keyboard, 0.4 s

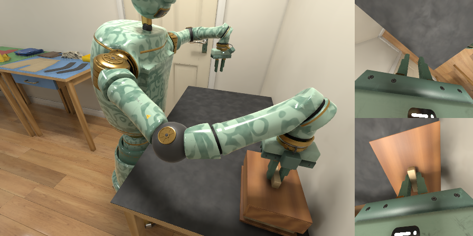R 271 393 303, 1 100 0, 95 -1 -32, 15. L 257 349 1044, -1 100 1, -98 -1 -21, 24. Base. Camera 1298, 1 56 83, 100 -1 0

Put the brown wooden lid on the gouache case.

R> f5 w1 x15
